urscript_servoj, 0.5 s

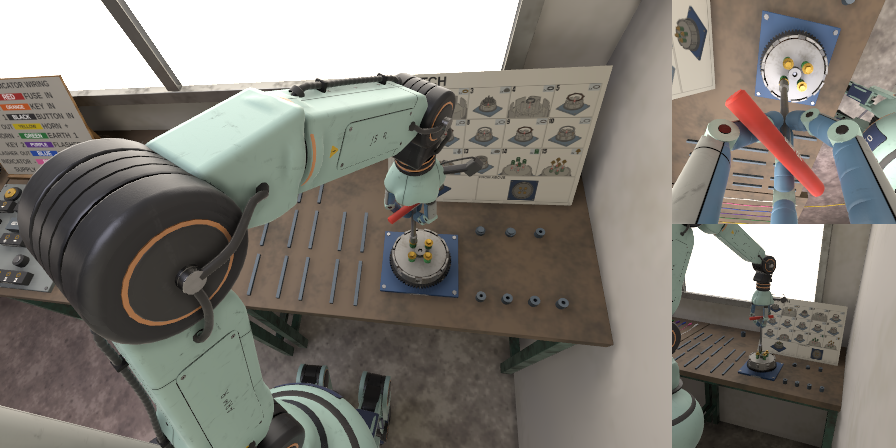R joints 29 7 109 5 56 167, 362 -200 215, 0 0 -100, -95 33 0, 5, tips 0 -9 146, 9 6 146, -9 6 146. Torso joints 236. Base. Camera 21 -212 810, 45 23 -87, 15 -97 -18
servoj([0.5055, 0.1222, 1.9003, 0.0937, 0.9749, 2.9221])
rq_move(246)
set_thumb([0.000, -0.009, 0.146])
set_index([0.009, 0.006, 0.146])
set_middle([-0.009, 0.006, 0.146])
set_torso([0.236])
set_base([0.000, 0.000, 0.0000])

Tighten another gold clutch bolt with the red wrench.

servoj([0.5053, 0.1076, 1.8890, 0.0931, 0.9973, 2.4932])
rq_move(255)
set_thumb([0.000, 0.000, 0.141])
set_index([-0.005, -0.001, 0.137])
set_middle([0.004, -0.002, 0.138])
